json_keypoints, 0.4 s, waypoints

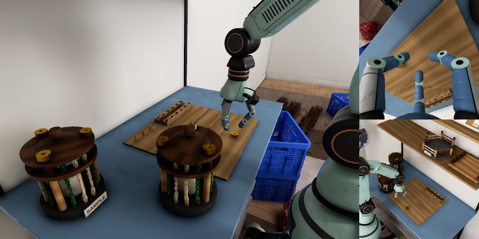R 265 -61 919, 0 1 -100, 95 32 1, 42, tips 0 -29 146, 25 15 146, -25 15 147. Base. Camera 103 558 1258, 44 -77 -47, -87 -50 0
{"arm": {"points": [264.9, -61.9, 1039.1, 235.9, -70.5, 919.0, 294.4, -50.7, 919.3], "thumb": [0.0, -28.7, 146.4], "index": [25.1, 14.8, 146.2], "middle": [-24.8, 14.6, 146.8]}, "base": [0.0, 0.0, 0.000]}

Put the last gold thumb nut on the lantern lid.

{"arm": {"points": [272.1, -131.0, 995.0, 251.1, -153.9, 875.0, 293.2, -107.9, 875.0], "thumb": [0.0, -28.8, 146.4], "index": [25.1, 14.6, 146.2], "middle": [-25.0, 14.6, 146.8]}, "base": [-0.1, 0.0, 0.000]}
